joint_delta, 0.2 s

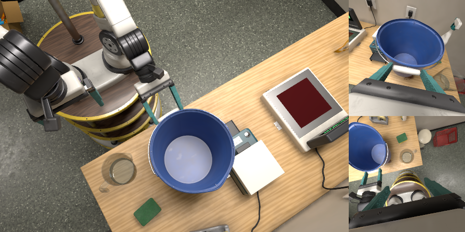R joints -25 3 0 69 -9 111 22, 427 -79 483, 0 0 -100, 0 -100 0, 110. L joints 26 -24 29 141 1 15 2, 481 145 249, 71 1 -71, 1 -100 0, 89. Camera 718 28 1101, -24 15 -96, 52 85 0

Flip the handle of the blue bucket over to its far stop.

L504490505479499534506494
